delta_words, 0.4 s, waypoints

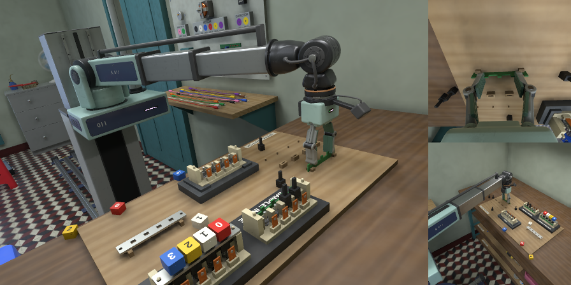R 208 315 603, 0 100 0, -78 0 -62, 59. Base. Camera 352, -6 38 92, 99 15 0

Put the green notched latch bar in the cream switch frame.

R left 29 up 35 close 6 B500500500
